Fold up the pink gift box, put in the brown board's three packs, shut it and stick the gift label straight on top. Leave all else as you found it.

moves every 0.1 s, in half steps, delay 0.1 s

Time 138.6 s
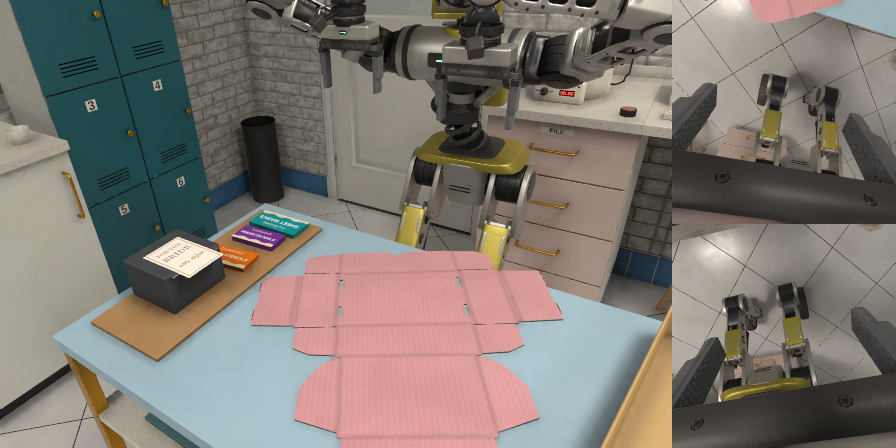C530 R503570513500600500417500555110e458528567 L554574459500600500417500555110e624532450

hold
B505500503
B518500512
B533501523
B545501530
L500502496 B549501533
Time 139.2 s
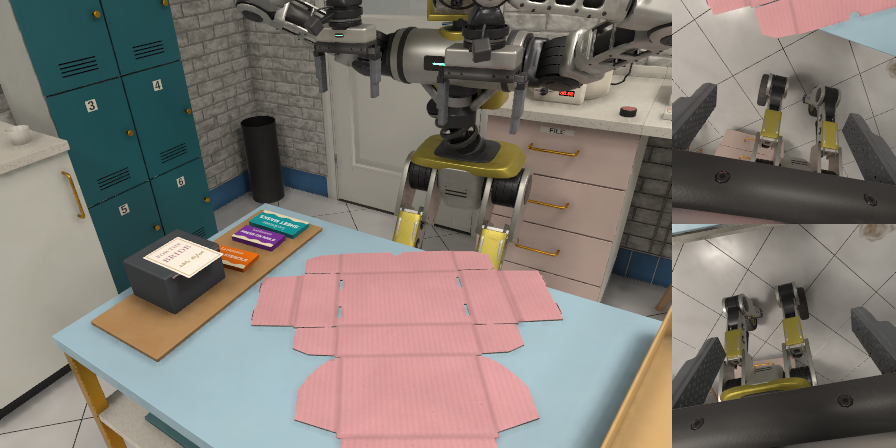C530 R499570497500600500414500550110e451528549 L553574447500600500413500550110e624532442

B546501531
B536501524
B520501514
hold
hold
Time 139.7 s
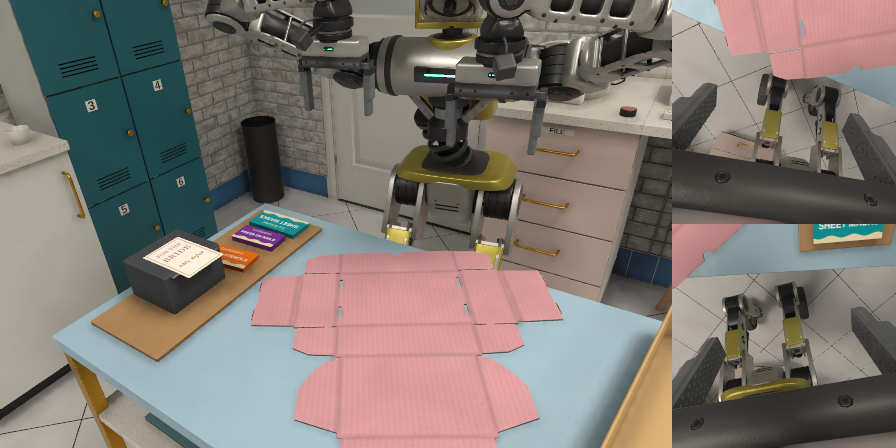C530 R495571477500600501410500543110e444528526 L553574431500600500410500543110e624532432

hold
hold
hold
hold
R508532464500492500500 L486528510496470506494
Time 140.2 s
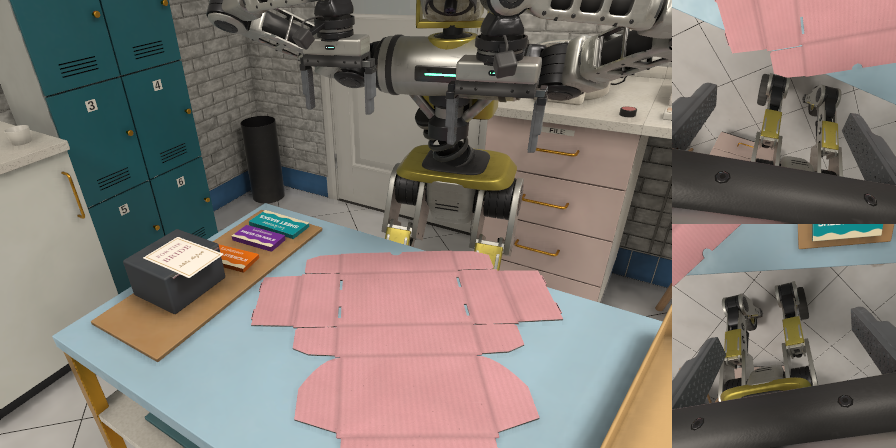C530 R496570478500600500410500544110e444528527 L554574432500600500410500543110e625532433

R515564426500486500495 L472556518492438514488
R519576412500484500500 L466564520490428516500
R521574414500482500500e525524426 L466562522490428516494e486494498
R519574416498482500500e529526428 L466562524492430516500e478492498
R519576414498484500495e532532430 L468562522492430518494e468492498
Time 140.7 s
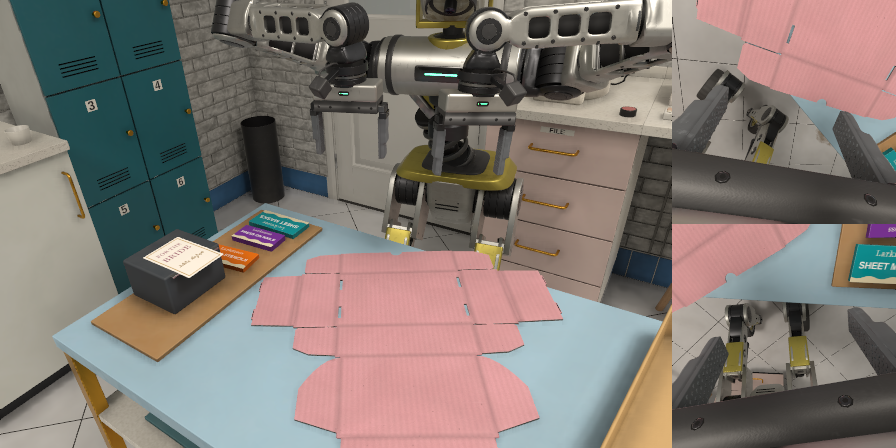C530 R500587458500600501405500531105e448533511 L546589437491599489401489488092e623532432

R519576414498484500500 L468562522490428516500
R519574414498482500500 L466562522490428516494
R519574414498482500500 L466562522492428518500
R519576414498482500495 L468562522492428518493
R519576414498484500500 L468562522490428516500
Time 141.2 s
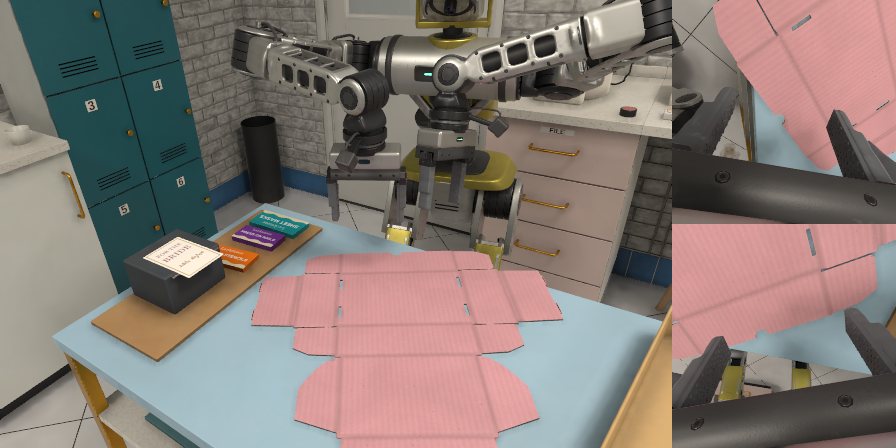C530 R506608435500600501401500515095e459544492 L536606443488596473434472430073e608530431

R517570420498484500500 L466562522490428516494
R512542450 L466562522490428516500
R504514482 L470558522492434516500e408528517
L482534514496458512500
L494510504498486504500
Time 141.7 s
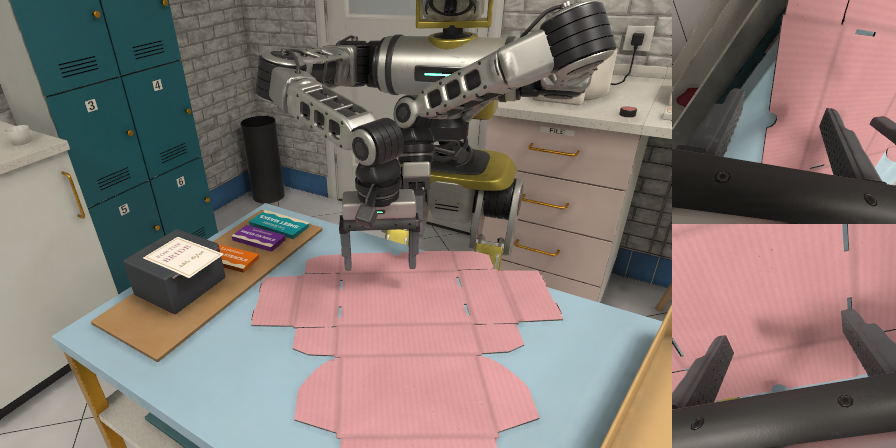C530 R509620421500600500400500506095e470554481 L528623449497591460492460409067e580536433

hold
L500498500500500500500
R500502500 L500504500500500500510
R500518500500498500500 L500534496
R498532500 L500562494
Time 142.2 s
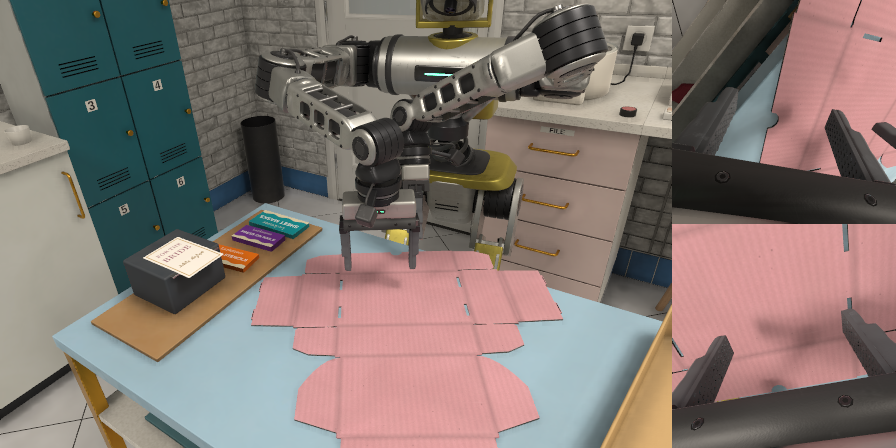C530 R509621421500600500400500506095e470554481 L528625449498591459495459409077e578537434

R498524498 L500558494
L500542498
L500530500
L500524500
L500524500
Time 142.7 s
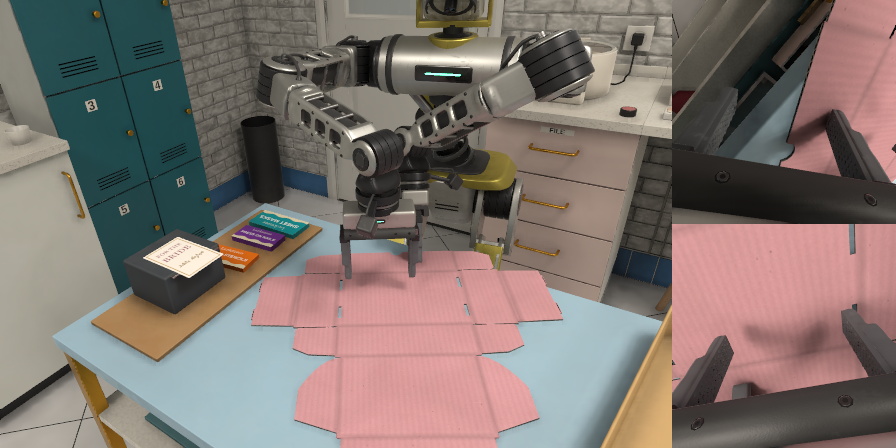C530 R509624421500600500400500505095e470557481 L528636448498591458495458410077e574545433

hold
hold
hold
hold
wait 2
R498502496
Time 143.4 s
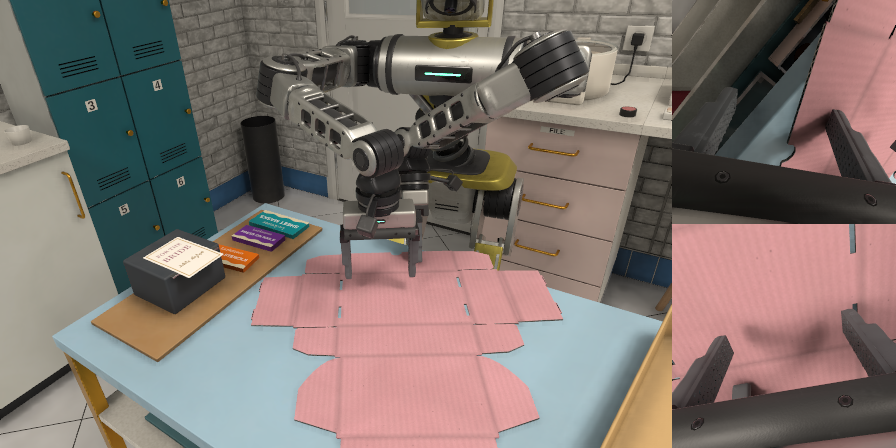C530 R509625421500600500400500505095e470557481 L528636448498589455495455411078e572546434

hold
hold
hold
R498512498 L504512506
R498520498 L510506514
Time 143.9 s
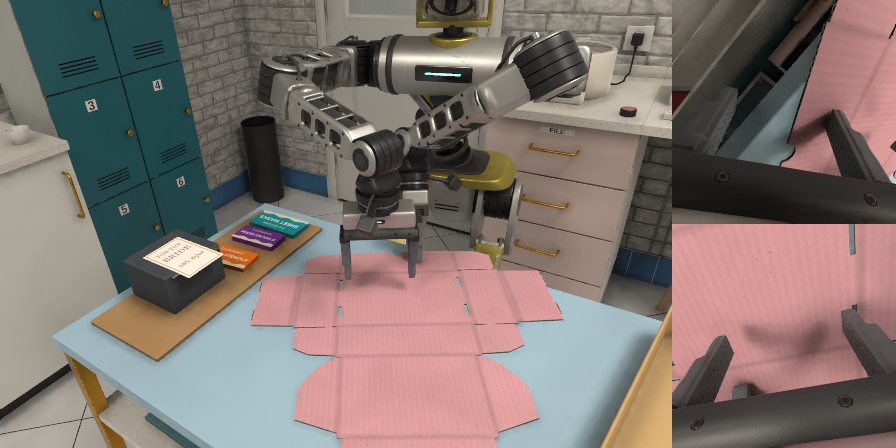C530 R509625421500600500400500505095e470557481 L528636448498589455495455411078e572546434

L520504526
R502502500 L528504538
L530506540508500500500
L526504538e496496504
L518496526e500492502
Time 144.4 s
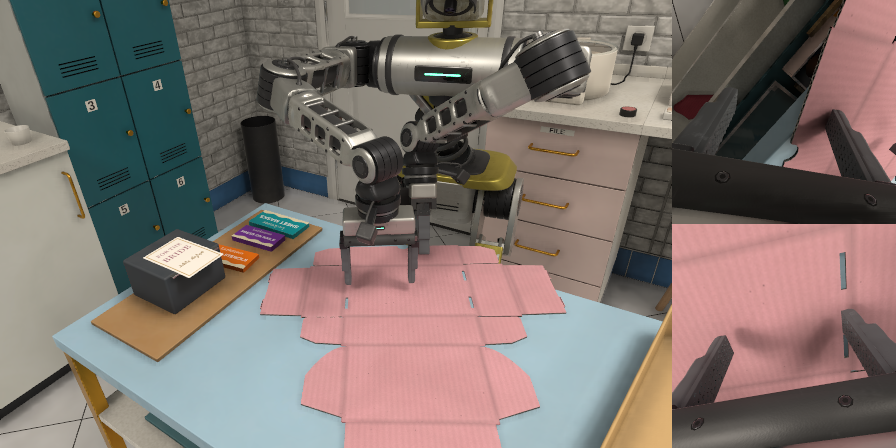C530 R508627421500600500400500505095e470558480 L533636455497591458495458410077e573545433

L510488514
L504488502
hold
hold
hold
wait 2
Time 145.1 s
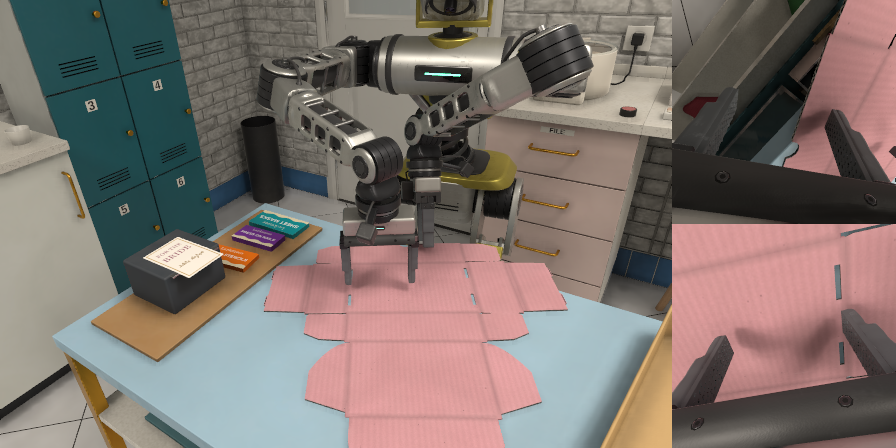C530 R508627421500600500400500505095e470558480 L535634458497592460495460409077e574543434

R500500502
hold
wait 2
R496508500500502500500 L496498484498500500483
R494516498500504500500 L490494468496502500465
R496522498 L490494462494504500500
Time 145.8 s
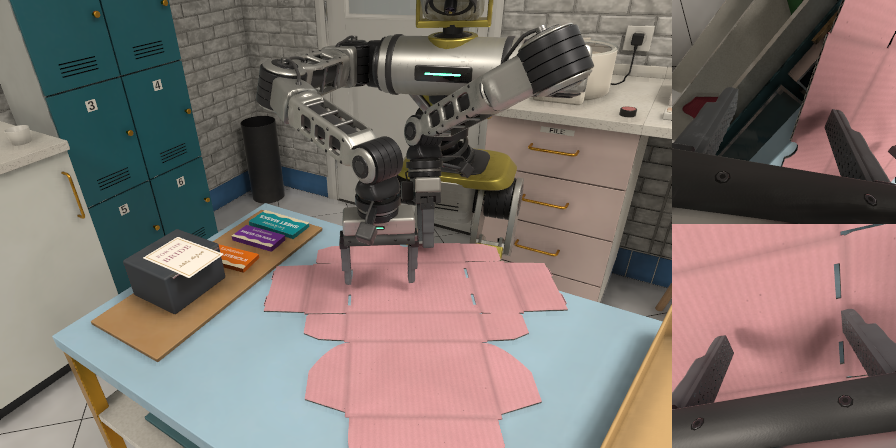C530 R508628421500600500400500506095e470559481 L534634455497591459495459409056e575543433

R498526500 L492494464
R500528500 L494492474
R500528500 L496490484
R500530500 L498484488
L498476488
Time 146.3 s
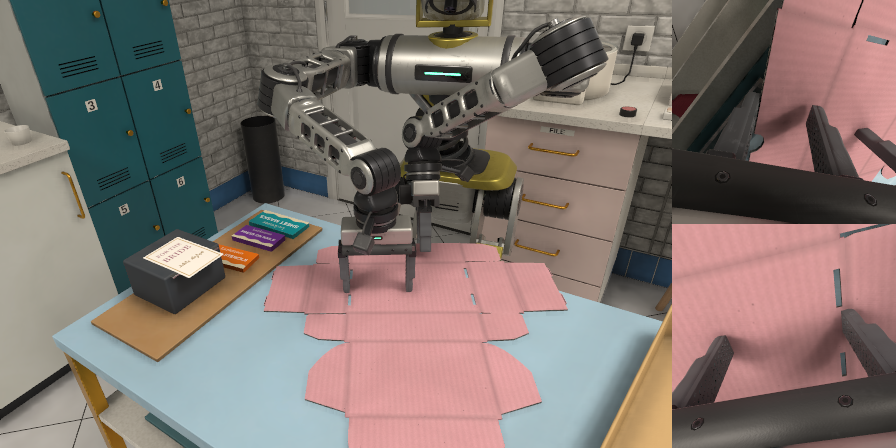C530 R507632421500600499400500507095e470561480 L532631449497590457493457410042e578541432

L498466482500500506500
L498460472502500512500
L496458458506500526500
L496462448510500538500e612490481
L498472442510500530500
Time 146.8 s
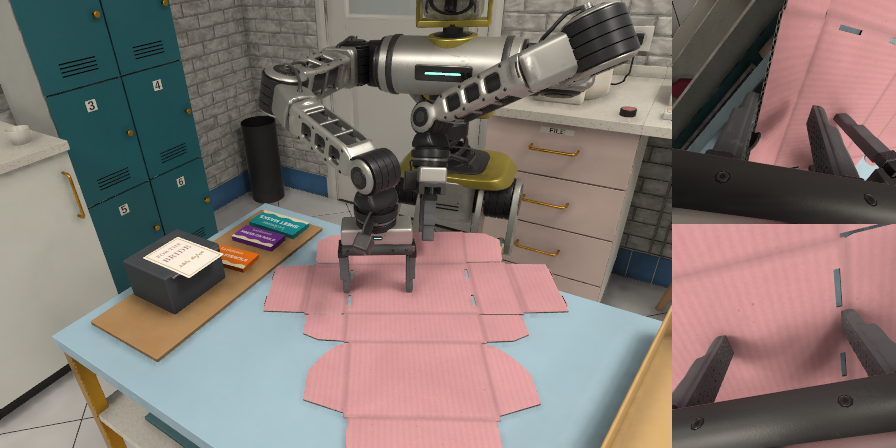C530 R507632421500600499400500508095e470561480 L532621443483591462498461408042e597536429

L498482442508500516500
L496496444506500506500
L496506446504500502500
L496518448
L498528452
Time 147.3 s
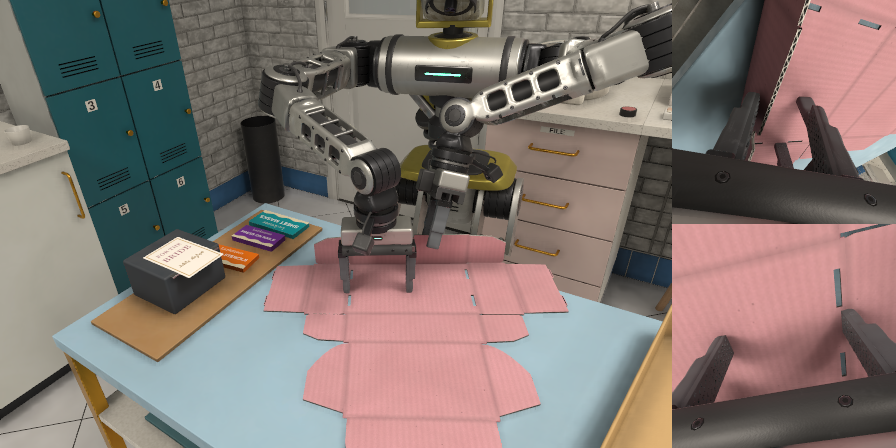C530 R507632421500600499400500508095e470561480 L531618431472591468501467405042e608538427

L498536460
L498542468
L500532480e492510496
L500524488
L502502504
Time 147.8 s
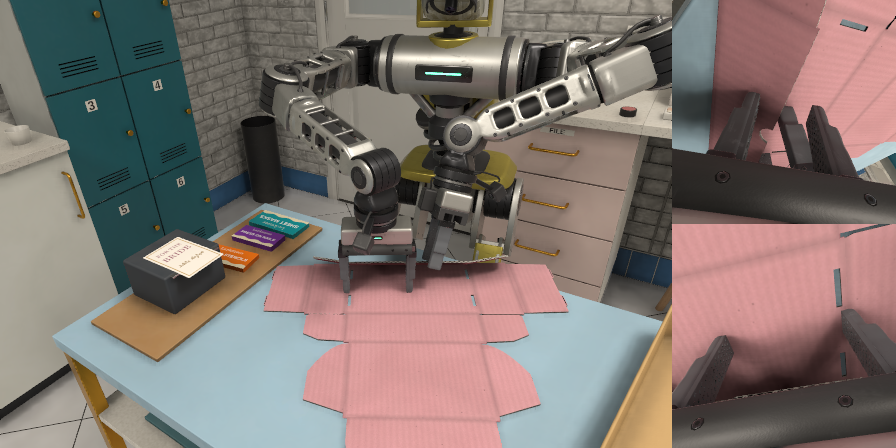C530 R507632421500600499400500508095e470561480 L531623424472591469501468405042e609542426

L504480524
L504476546
L504484558
L504506562508502498500
L506522556516506498479e492506498
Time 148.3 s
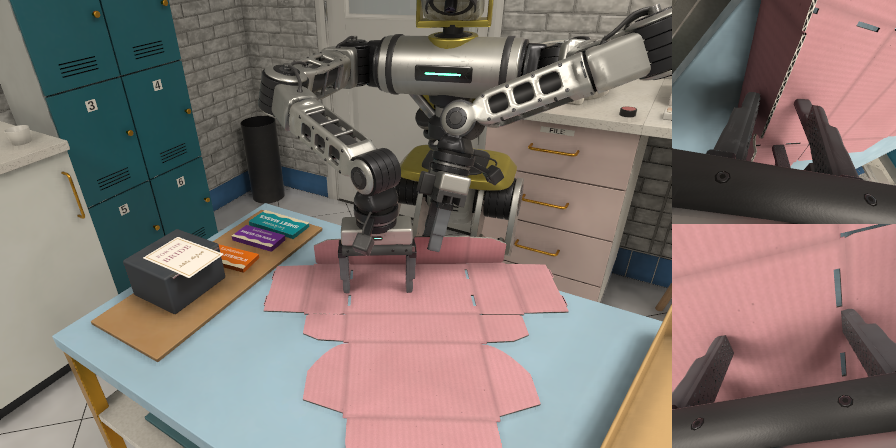C530 R507632421500600499400500508095e470561480 L532619433473591468502467406042e608538427

L506520532514504500500
L502508510
hold
L498502498500500498479
hold
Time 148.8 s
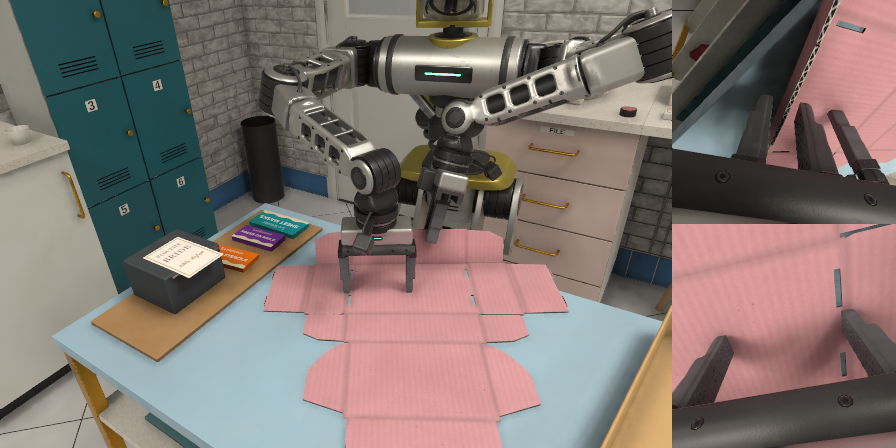C530 R507632421500600499400500508095e470561480 L533621442472593476500475403021e607539427

L498502500502500500500
hold
hold
hold
R500508502
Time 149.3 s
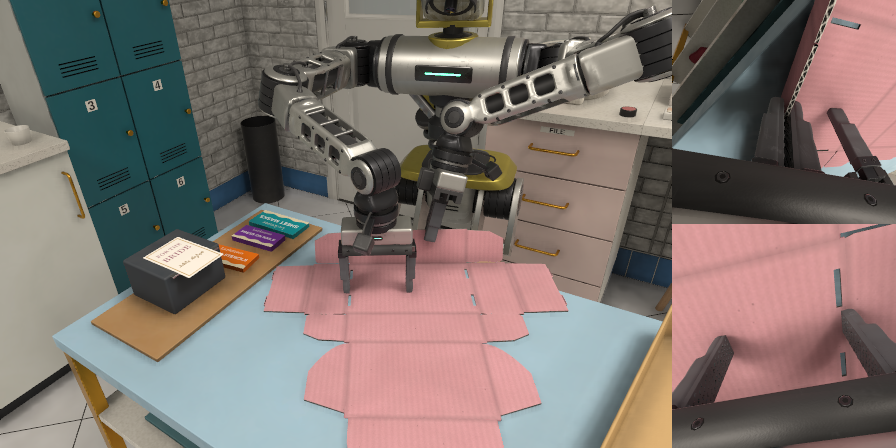C530 R507632421500600499400500507095e470561480 L533621441473593475497474404003e607539427

R500488502502502498500 L502504498504496502500
R502484500500510500500e502482500 L512504490504504502500
R508490500500520500500 L524504484502516502500
R514498500500528500500 L532504472500526502500
R516502500500534500500 L536506464500534500500
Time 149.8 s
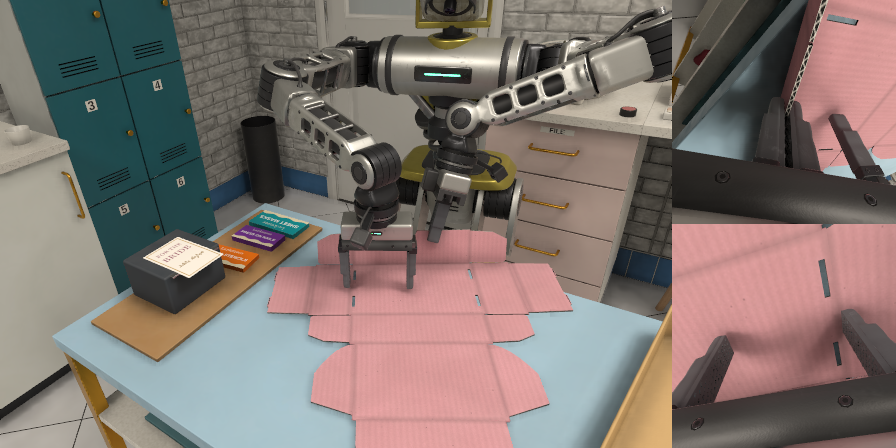C530 R508629421500600500401500515095e471559480 L535621440472593478492475404002e611539427

R518500500500536500500 L538506460500538500500
R518500498500536500500 L536504460502536502500
R514500498500528500500 L528504468502528502500
R510502498500516500500 L518506478500518502500e528504508
R504504494500502500500 L508506488e512500504
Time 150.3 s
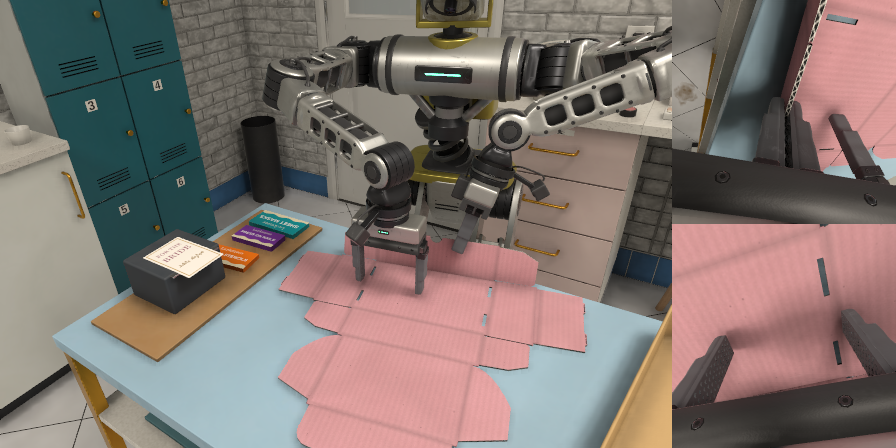C530 R513629421500600500411500546095e474558479 L544621430466593489461475412002e630542430

R500506492500490500500
R498514494500490500500
R500522496
R500526498
R500528500 L500504498502500502528
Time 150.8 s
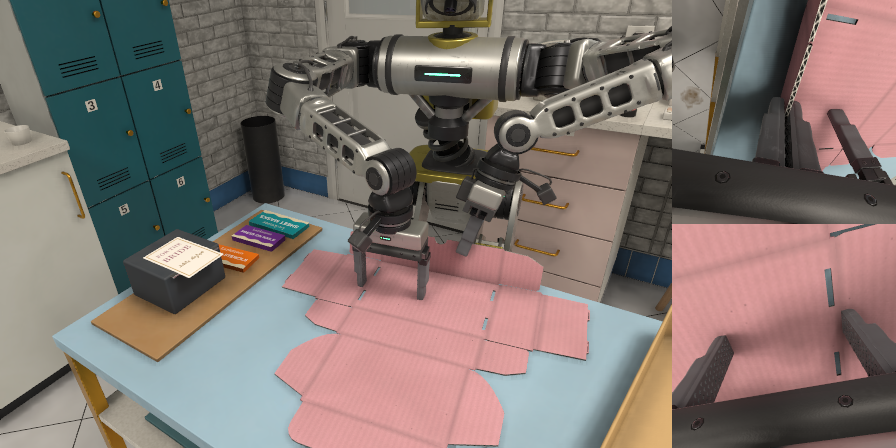C530 R513632419500600500410500543095e475560478 L545621429466593489459474412002e630542430

R500530500
hold
hold
L500496498498500500504
L500468502490490498500
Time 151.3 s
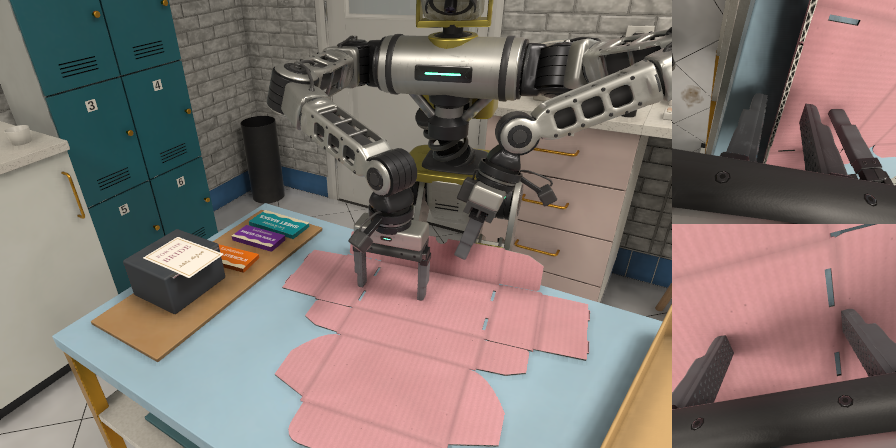C530 R513632419499600500410500543095e475560478 L545621429465593490459475412030e631543430

L508442504482482496488
L540460502484488492500
L572492493490496490479e562518522
L586508491494500488500e578536525
L586512491496500486496e578546529
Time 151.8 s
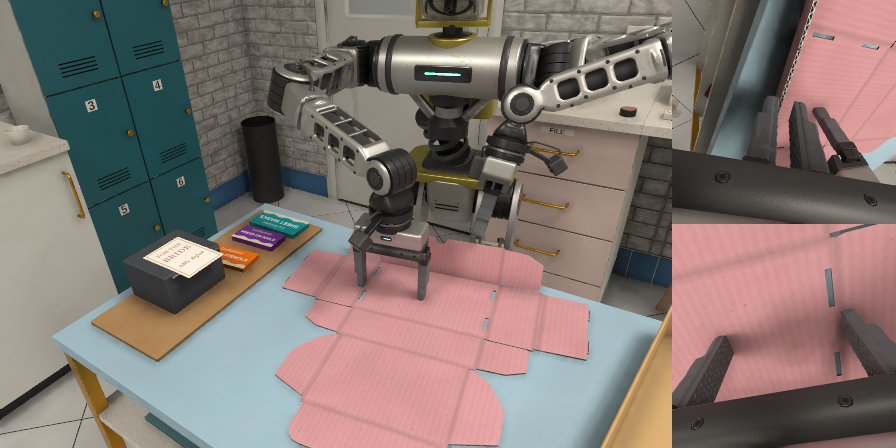C530 R513632419499600500410500543095e475560478 L554613430471592475465466413011e638540434

L574518489496500488500
L558530488498500490500e546544522
L534544482498500494500e528542510
L516552480
L506536486
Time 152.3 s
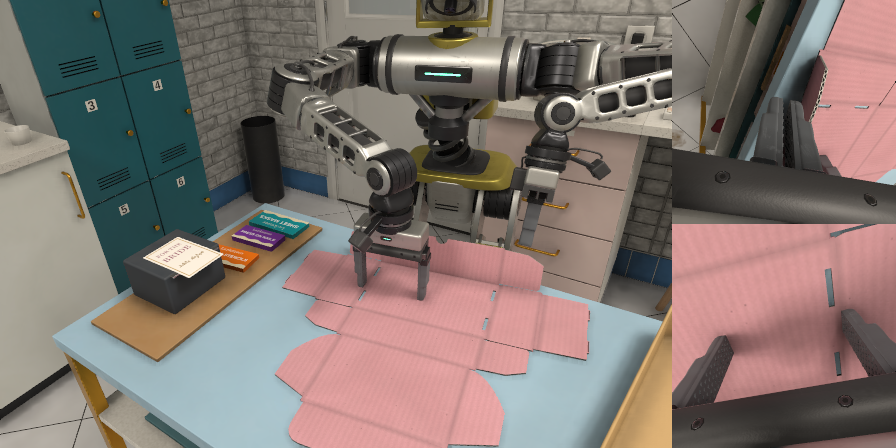C530 R513632419499600500410500543095e475560478 L572619427479594472462466414004e653552441

hold
hold
L498502496
L498504494
L498514484
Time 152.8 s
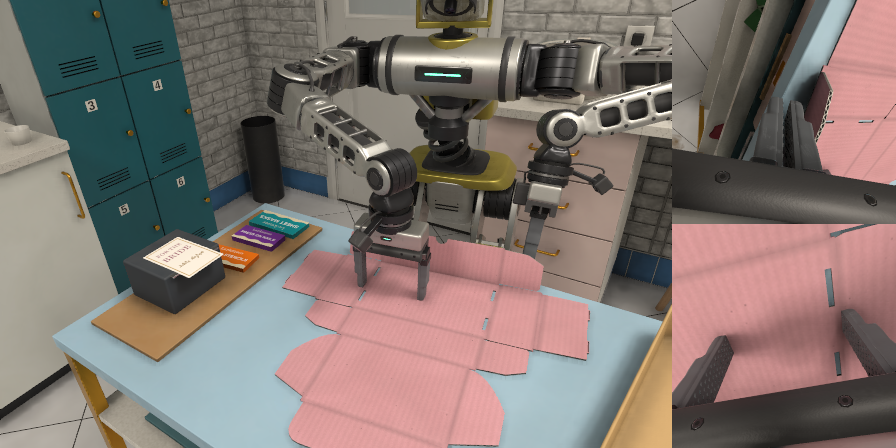C530 R513632419499600500410500543095e475560478 L572624426479594472462466414004e653554441

L498522472
L492512466e494512492
L482494468502500500505
L476490476504500498500
L472492486506500498513
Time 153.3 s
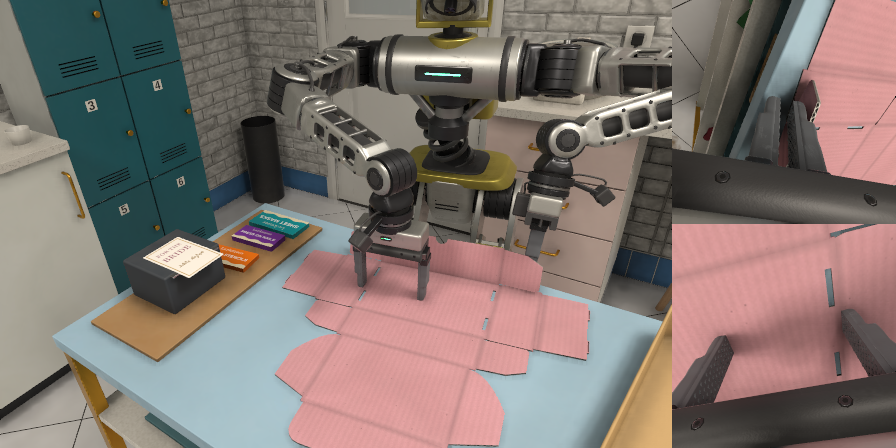C530 R513632419499600500410500543095e475560478 L570625419480594473462467414009e651555438

L466496494508500502500
L462496498510500504511
L460498500514502506500
L458498496516502506506
L462500500518502506500
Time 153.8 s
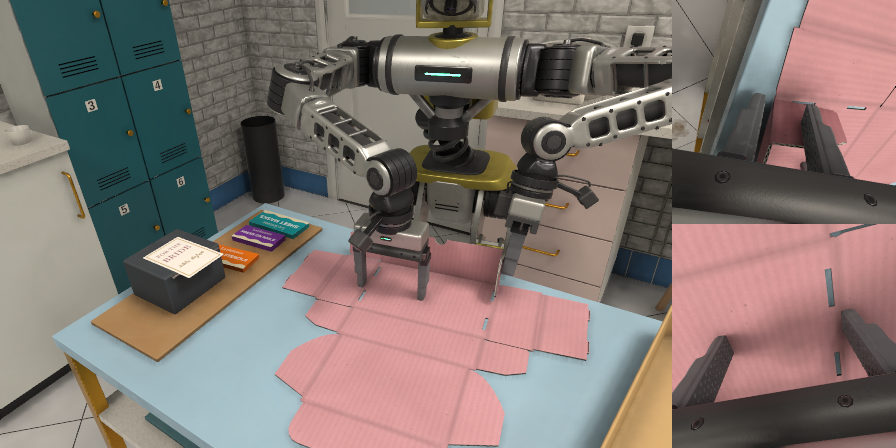C530 R513632419499600500410500543095e475560478 L561624418478596482462475411039e643553433

L468502508520504504489
L476504510520504502500
L482506512518504502490
L488506512516504498487
L494504510514502496489
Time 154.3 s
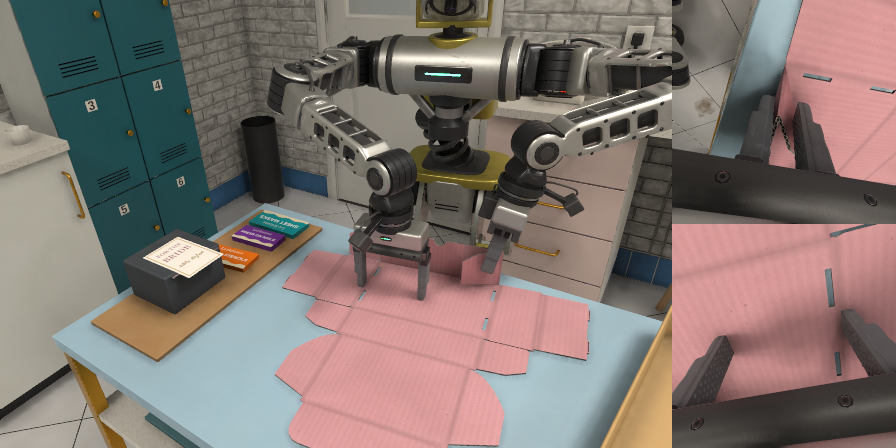C530 R513632419499600500410500543095e475560478 L554624421475597500460489409015e637554430

L496504506
L498502502502502500503
L502502494494500502500
L512500480482496504520
L532500476472494500500
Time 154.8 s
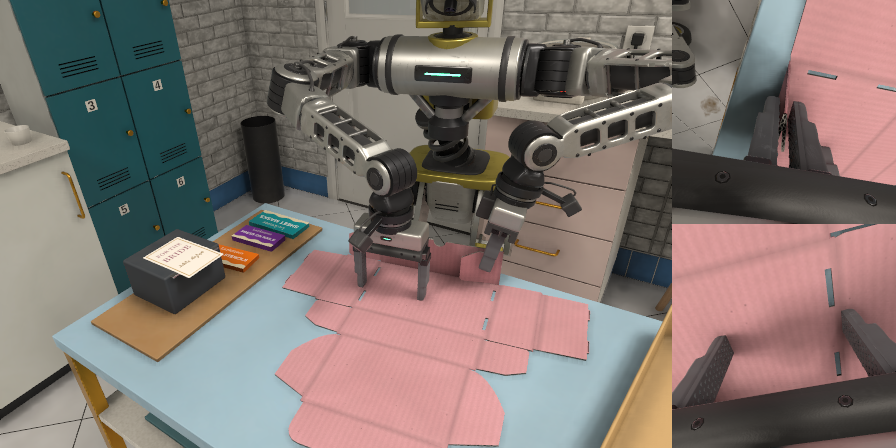C530 R513632419499600500410500543095e475560478 L554624421476597499460489409025e636554430

L544496482470494496503e534490520
L540462498478496496500e534480524
L528434508488504496500e530478524
L512450482496534490500e508484510
L496482446500566484503e482492492
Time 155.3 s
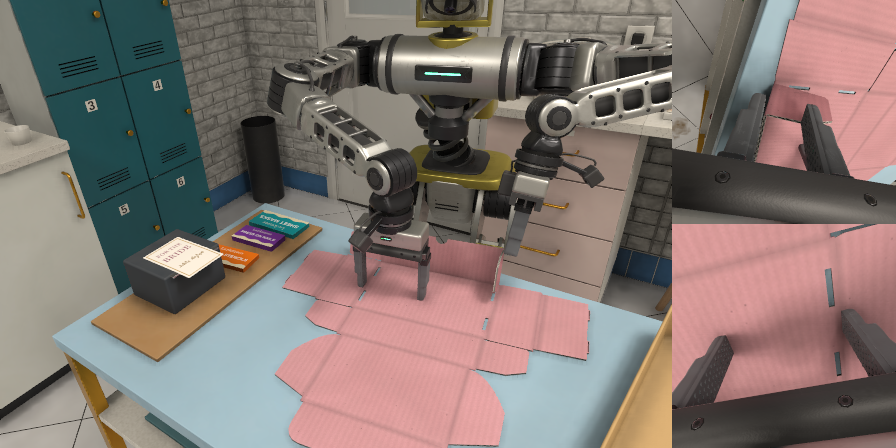C530 R513632419499600499410500543095e475560478 L563614420478595480458472414033e646550436

L487498428502582482500e464496480
L485502424500588482500e450496474
L485506422500588482500
L483512420500586482500
L479532416498584488500
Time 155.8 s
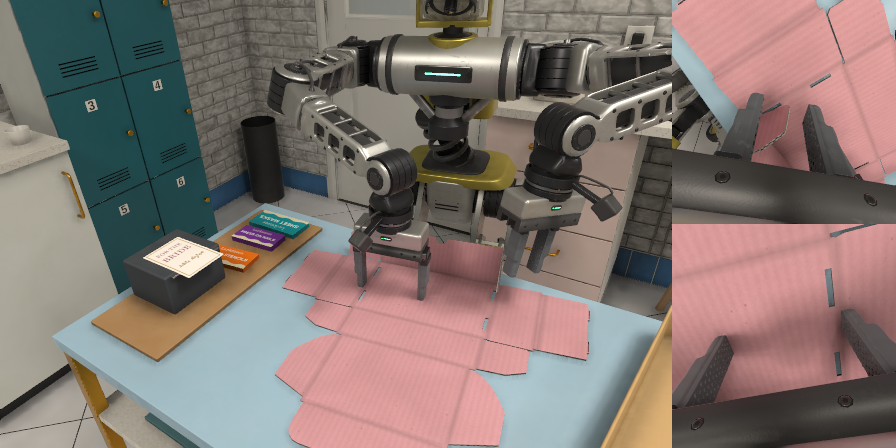C530 R513632419499600500410500543095e475560478 L560613400485599496406484471036e636549431

L477552412498580492503
L477560410500578492500
L477558418500572492500
L486538450498544496500
L496516480
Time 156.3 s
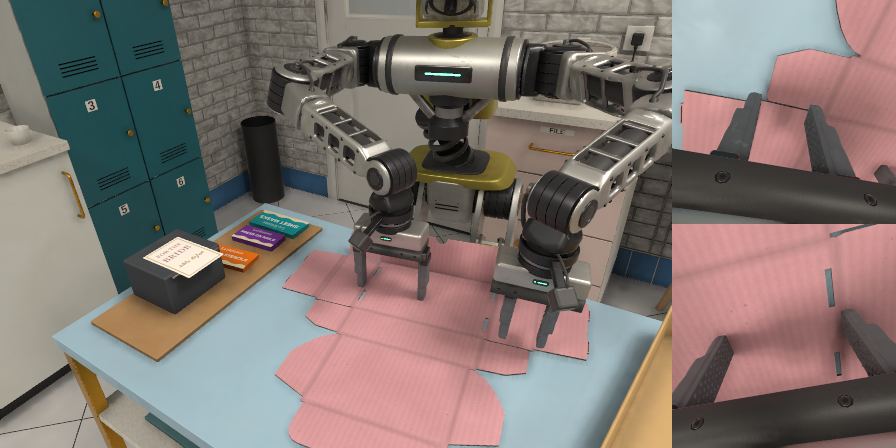C530 R513632419499600500410500543095e475560478 L554626379493600504409492540039e613558423

L500504492498502500500
hold
hold
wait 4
L500504494
L500506494
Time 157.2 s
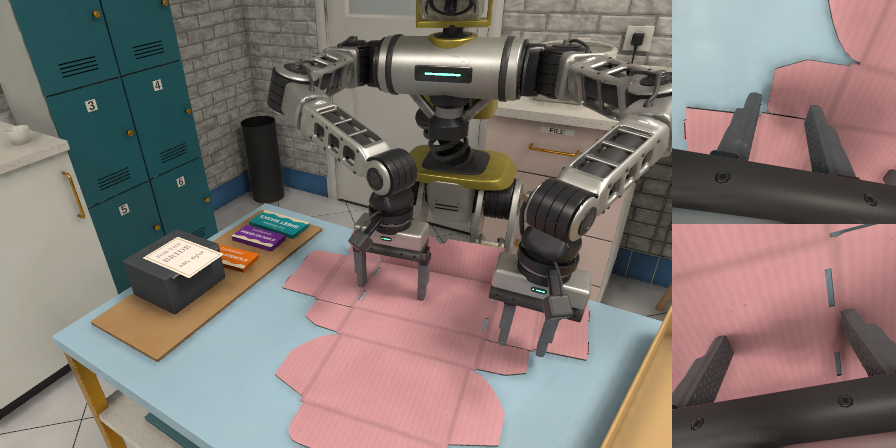C530 R513632419499600500410500543095e475560478 L554626378493600503410492542039e610560423

hold
hold
hold
L494522498
L492538500
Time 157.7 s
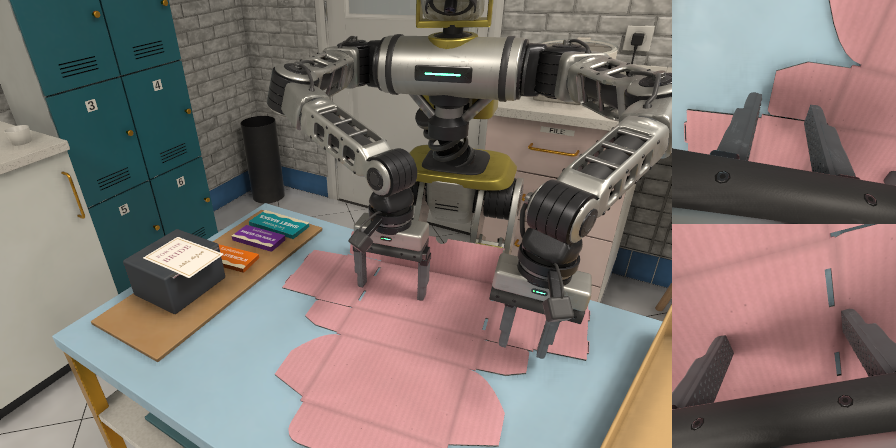C530 R513632419499600500410500543095e475560478 L553628377493600503410492542039e610561423

L492530500
L490512500
L490504502
L490502502
L492498502
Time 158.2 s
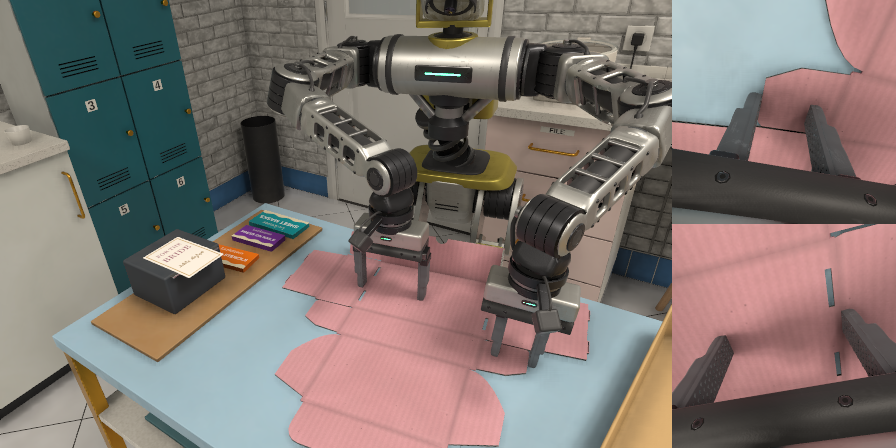C530 R513632419499600500410500543095e475560478 L552632378493600503410493542039e608562423

R500530500 L492492502
L490484502
L488478504502500504500
L484470506506500512500
L478462508512500522500
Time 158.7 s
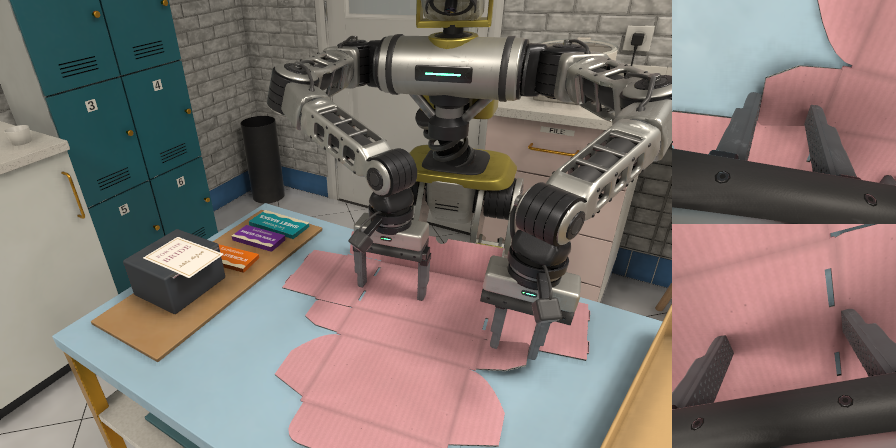C530 R513632419499600500410500543095e475560478 L551627378492600503410492542040e608561423

L470460512514500528497e518490502
L462462516516500530500
L454472520512502524500
L450484522508502514500
L446496522
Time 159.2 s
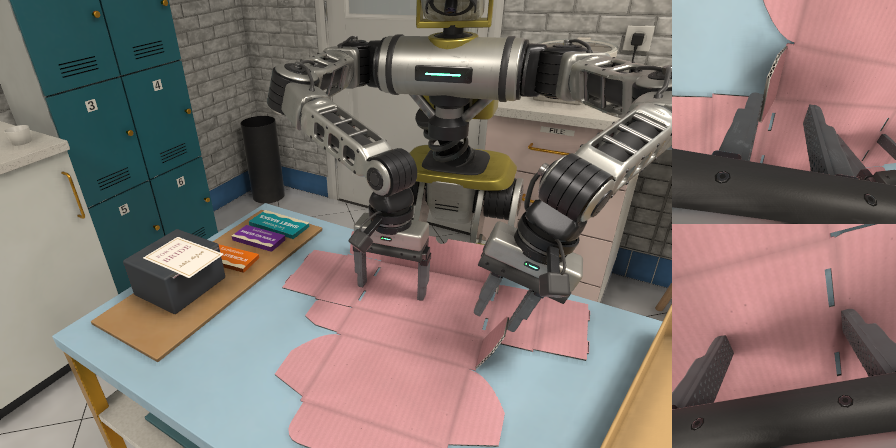C530 R513632419499600499410500543095e475560478 L543616382471595513414469540037e612559423

L446508522
L450520520502500502500
L456530518
L462546514
L464552512
